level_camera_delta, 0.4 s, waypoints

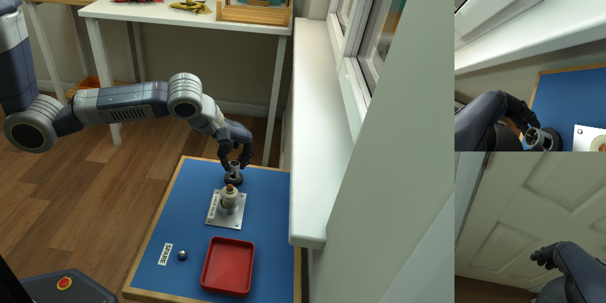R -170 300 -14, 0 100 0, 87 0 -49, 96, tips 15 -12 123, 21 106 124, 4 106 125, -13 107 122, -28 104 102. L 35 508 589, 0 100 1, -86 0 -51, 18, tips 15 -29 124, 25 -62 125, 6 -62 125, -10 -43 56, -22 -42 51. Base. Camera 1325, 2 62 78, 100 -3 0

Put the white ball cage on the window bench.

R500500500 L500511500500502500485t503477492i496515495m500510495r500500500l501501500 B500500500
